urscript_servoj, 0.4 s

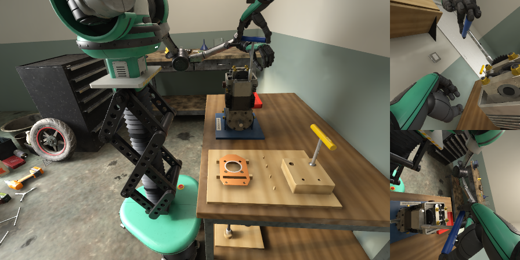R joints 101 33 -94 90 131 -63 -93, 458 22 1167, 32 27 -91, -69 73 -3, 96, tips 19 -8 121, 22 117 119, 4 121 124, -15 130 111, -33 115 94. L joints 18 24 0 93 85 -66 -60, 534 166 1041, 32 -49 -81, -42 69 -59, 16, tips 15 -31 124, 21 -62 125, 4 -62 125, -12 -63 122, -28 -65 109. Torso joints 376. Base. Camera 313 -736 1242, -11 85 -51, 99 9 -6
servoj([1.7568, 0.5804, -1.6366, 1.5786, 2.2830, -1.1078, -1.6188]) # right
rq_move(0) # right
set_thumb([0.019, -0.008, 0.121]) # right
set_index([0.022, 0.117, 0.119]) # right
set_middle([0.004, 0.121, 0.124]) # right
set_ring([-0.015, 0.130, 0.111]) # right
set_little([-0.033, 0.115, 0.094]) # right
servoj([0.3169, 0.4167, -0.0066, 1.6218, 1.4788, -1.1573, -1.0476]) # left
rq_move(213) # left
set_thumb([0.015, -0.031, 0.124]) # left
set_index([0.021, -0.062, 0.125]) # left
set_middle([0.004, -0.062, 0.125]) # left
set_ring([-0.012, -0.063, 0.122]) # left
set_little([-0.028, -0.065, 0.109]) # left
set_torso([0.376])
set_base([0.000, 0.000, 0.0000])

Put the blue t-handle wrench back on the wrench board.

servoj([1.7874, 0.5934, -1.6200, 1.5898, 2.2785, -1.1144, -1.5601]) # right
rq_move(4) # right
set_thumb([0.016, 0.007, 0.123]) # right
set_index([0.022, 0.118, 0.119]) # right
set_middle([0.004, 0.104, 0.128]) # right
set_little([-0.034, 0.116, 0.094]) # right
rq_move(212) # left
set_ring([-0.012, -0.062, 0.122]) # left
set_little([-0.028, -0.064, 0.109]) # left
